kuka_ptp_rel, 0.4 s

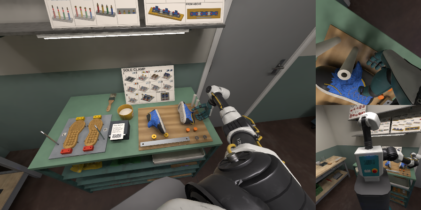R joints 22 51 53 68 -87 91, 412 -565 63, 42 74 -52, -26 -45 -85, 62, tips 15 8 125, 21 85 125, 4 86 125, -12 86 122, -28 88 109. Torso joints 455. Base. Head -30 45. Camera 61 -48 710, 61 -35 -71, -50 -87 0

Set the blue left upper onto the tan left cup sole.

PTP_REL {A1 -1.75, A2 -1.08, A3 3.80, A4 0.54, A5 0.99, A6 2.88}
GRIP(62.6)
